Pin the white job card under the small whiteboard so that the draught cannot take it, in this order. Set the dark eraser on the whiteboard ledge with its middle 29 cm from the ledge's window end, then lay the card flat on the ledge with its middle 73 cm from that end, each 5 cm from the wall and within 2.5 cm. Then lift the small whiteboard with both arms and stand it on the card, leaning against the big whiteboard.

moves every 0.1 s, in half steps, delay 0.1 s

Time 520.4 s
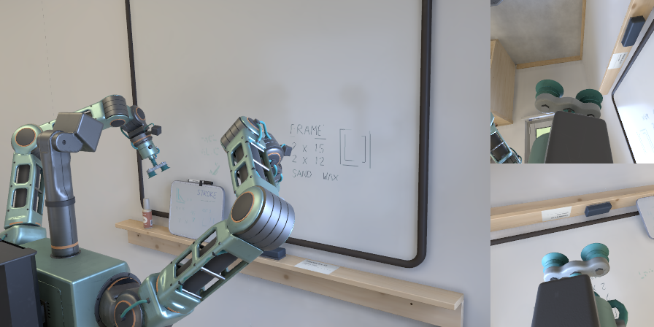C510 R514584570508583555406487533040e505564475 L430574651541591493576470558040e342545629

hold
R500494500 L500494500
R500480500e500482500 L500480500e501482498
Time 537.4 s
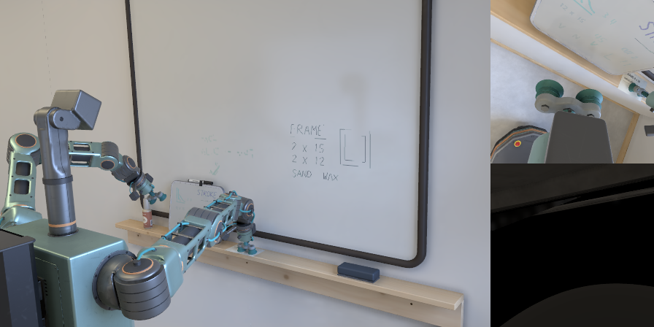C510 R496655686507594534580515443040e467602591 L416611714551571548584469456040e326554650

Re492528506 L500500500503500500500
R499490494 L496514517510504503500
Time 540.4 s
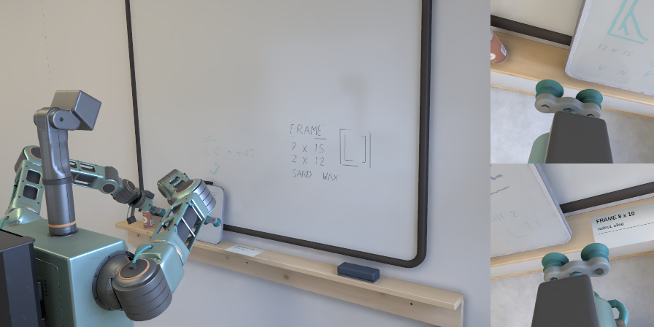C510 R466628691546559566581503441040e464585589 L411628735550559563578500438040e329564658

R500500500e525546505
Re520546504
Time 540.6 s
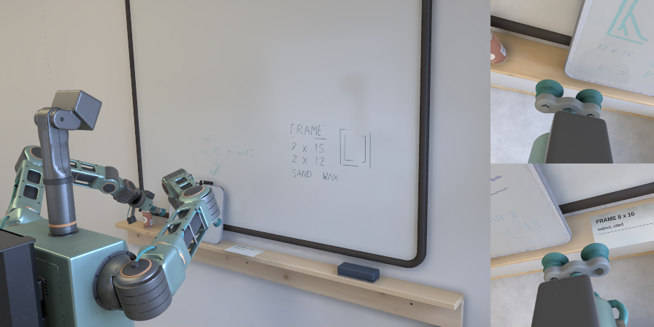C510 R466628691546559566581503441040e466587589 L411628735550559563578500438040e329564658

Re518546500
Re516550503
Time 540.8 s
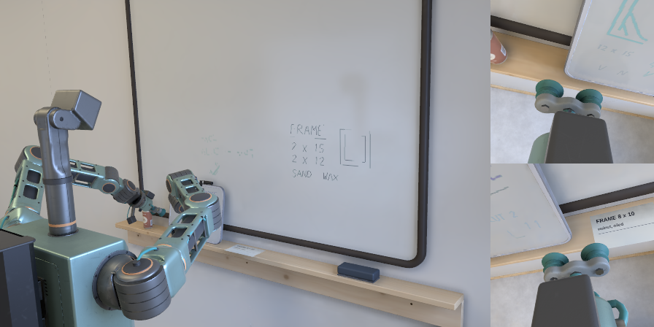C510 R466628691546559566581503441040e468592589 L411628735550559563578500438040e329564658

Re514552501
Re512552502
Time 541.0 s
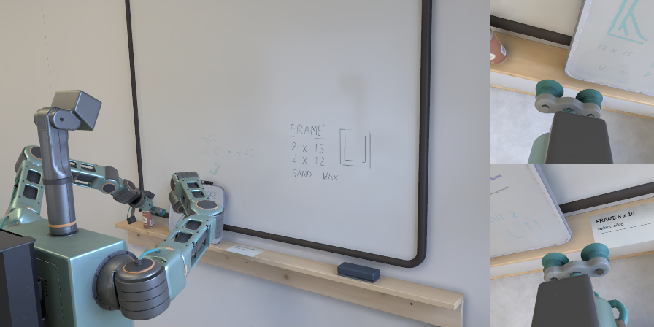C510 R466628691546559566581503441040e469597590 L411628735550559563578500438040e329564658

Re510556500
R505498507507500495500e514546499 L505498507504500495500
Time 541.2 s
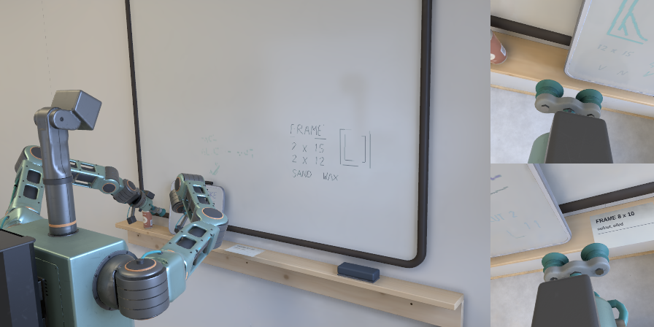C510 R466628691546559566581503441040e471603590 L411628735550559563578500438040e329564658

R511496525517500486500e517528496 L518496522516502487500
R514494540527500480500 L526496537525502479500
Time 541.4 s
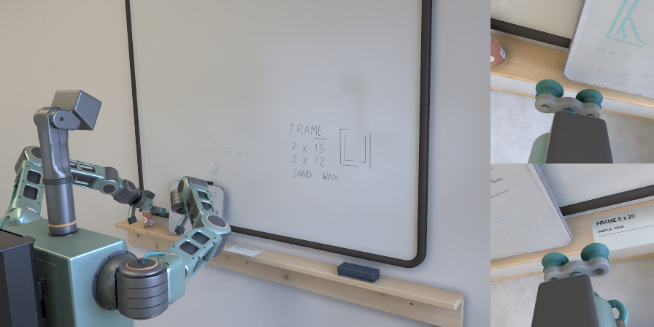C510 R467628692548556568581502441040e472608590 L412627736552556565578500438040e329565659

R513494547529500477500 L528496544529500477500
R513494547530500476500 L527496543530500476500
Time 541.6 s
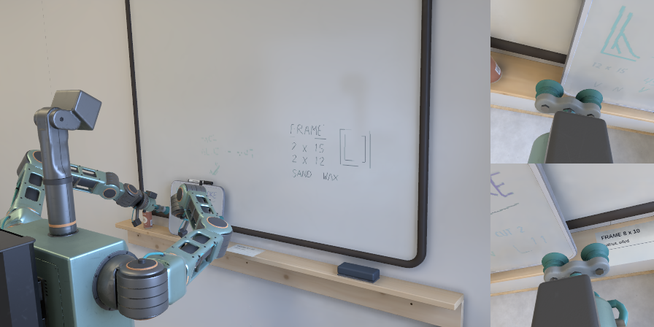C510 R469627697552545573581502441040e473609589 L415627741556545569578500437040e329568661

R514494545532500477500 L528494541530500476500
R514494540527500480460 L526494537525500479460
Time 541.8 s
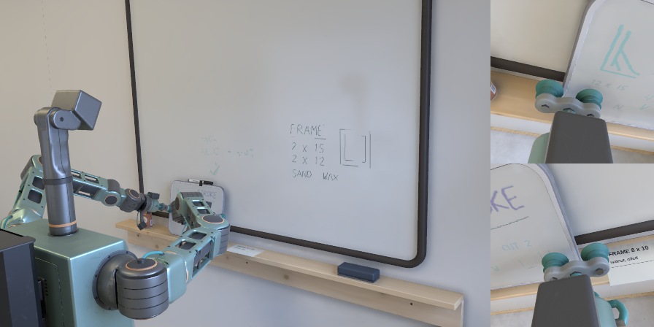C510 R470627702556532576581501441040e472608589 L418627745559532574578500437040e331573663

R513498529515500489500 L521498528515500489500
R513500521 L515504520
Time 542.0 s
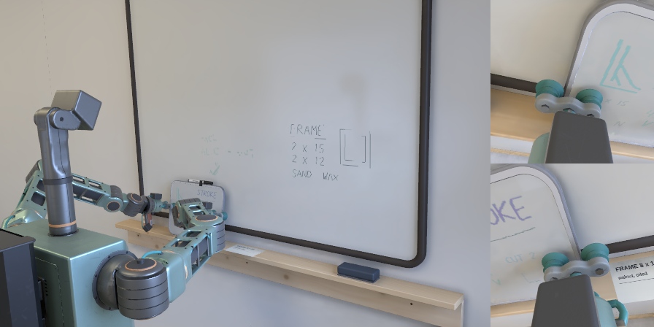C510 R472627706558522578580501440040e470607590 L421626749561522576578500437040e334577665

R512502517501498498500 L514504514501502498500
R510502513 L511502512
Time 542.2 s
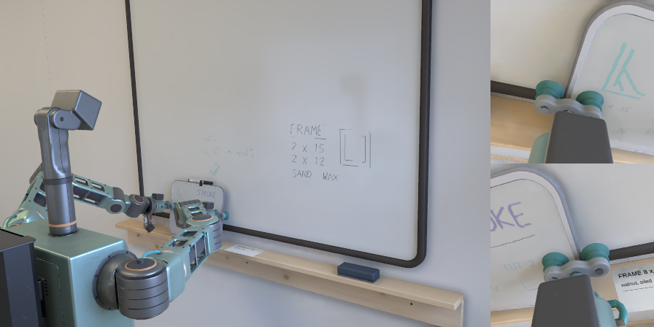C510 R473627708558521579581501441000e467607591 L422627751561521576578500437000e336579666

R505502509 L509502508
hold
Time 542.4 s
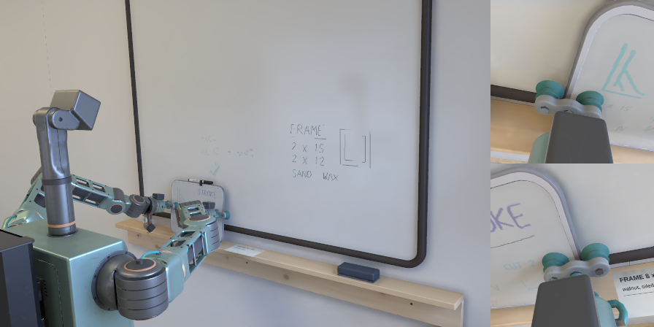C510 R474627709557520580581501441000e466607591 L423626752563520575577500436000e337580667

hold
R500498500499502502500 L503500500
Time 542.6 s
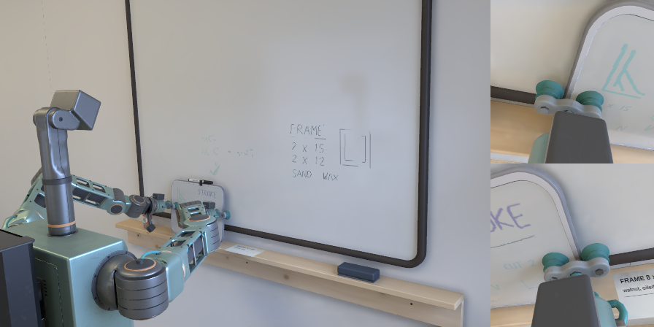C510 R474627709557520580581501442000e466607591 L423626752563520575576500436000e337580667

R495490493 L498490493
R491480485 L494480485
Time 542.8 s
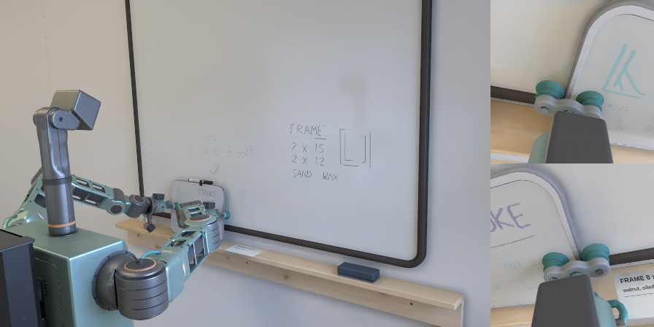C510 R474627709557520580581501442000e466607591 L423626752563520575576500436000e337580667

R492470475 L493470474499496502500
R494468472 L494468472
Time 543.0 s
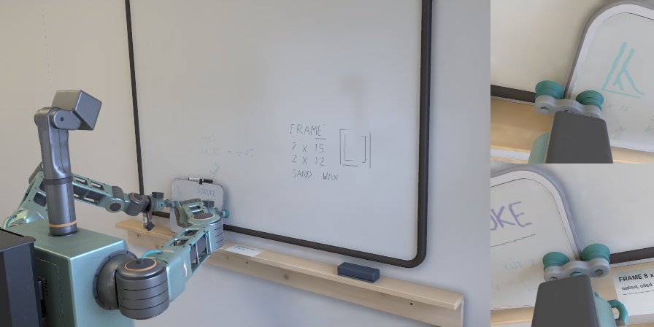C510 R473624707557520580581501442000e469606591 L422624750563521575576500436000e336578666

R498480483 L498480483
L501496496
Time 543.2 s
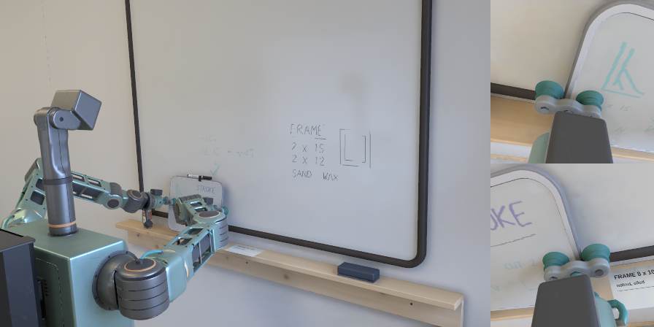C510 R472621704557520580581501442000e472604589 L421621747563521575577500436000e333575665

hold
hold
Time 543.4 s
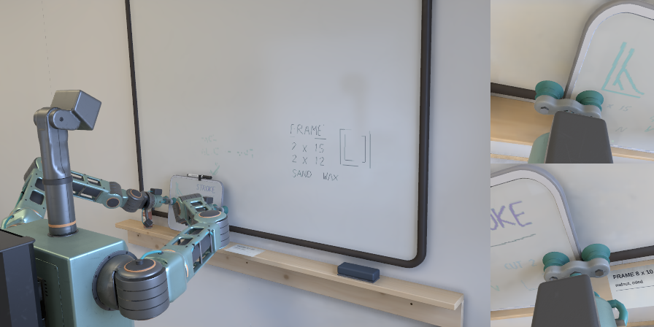C510 R473621704557520580581501442000e473604589 L422621747563521575577500436000e333575664

R529498474 L530498476
R560496449499502502500 L562496450e534488500
